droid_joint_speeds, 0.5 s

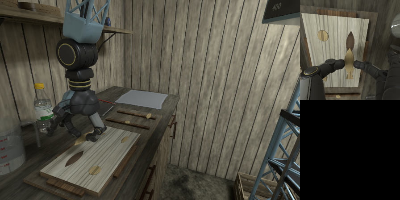R joints -11 72 -9 89 24 18 -1, 754 46 83, 5 -1 -100, 97 -25 5, 22, tips 0 -26 158, 30 111 167, 0 19 161, -30 116 164. Torso joints 925. Camera 516 498 402, 3 -94 -34, -100 -5 5

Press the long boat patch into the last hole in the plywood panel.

[-0.13, 0.11, -0.04, -0.15, 0.05, 0.05, 0.13, 0.95, 0.000, 0.000, 0.000, 0.000, 0.000, 0.000, 0.000, 0.000, 0.000, 0.000, 0.000, 0.000, 0.001]
